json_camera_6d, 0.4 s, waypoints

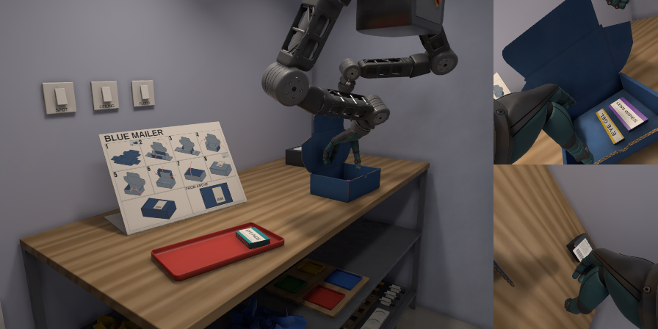R 420 -184 1594, 50 82 29, -74 22 64, 42, tips 15 18 124, 21 75 126, 4 75 125, -12 76 122. L 338 -3 1305, 2 96 27, 72 17 -67, 95, tips 15 8 124, 21 -102 125, 4 -102 125, -13 -102 122. Base. Camera 1194, -2 -97 -23
{"right": {"position": [0.420, -0.184, 1.594], "rotation": [-0.459, 0.526, -0.716, -0.738, 0.223, 0.637], "gripper": 0.042, "thumb": [0.015, 0.018, 0.124], "index": [0.021, 0.075, 0.126], "middle": [0.004, 0.075, 0.125], "ring": [-0.012, 0.076, 0.122]}, "left": {"position": [0.338, -0.003, 1.305], "rotation": [0.693, -0.207, 0.690, 0.721, 0.175, -0.671], "gripper": 0.095, "thumb": [0.015, 0.008, 0.124], "index": [0.021, -0.102, 0.125], "middle": [0.004, -0.102, 0.125], "ring": [-0.013, -0.102, 0.122]}, "base": [0.000, 0.000, 0.000]}

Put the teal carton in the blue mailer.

{"right": {"position": [0.420, -0.183, 1.594], "rotation": [-0.459, 0.527, -0.715, -0.737, 0.224, 0.638], "gripper": 0.042, "thumb": [0.015, 0.018, 0.124], "index": [0.022, 0.075, 0.126], "middle": [0.004, 0.075, 0.125], "ring": [-0.012, 0.076, 0.122]}, "left": {"position": [0.237, 0.024, 1.191], "rotation": [0.708, -0.126, 0.695, 0.705, 0.182, -0.686], "gripper": 0.095, "thumb": [0.015, 0.008, 0.124], "index": [0.021, -0.102, 0.126], "middle": [0.004, -0.102, 0.125], "ring": [-0.013, -0.102, 0.122]}, "base": [0.000, 0.000, 0.000]}
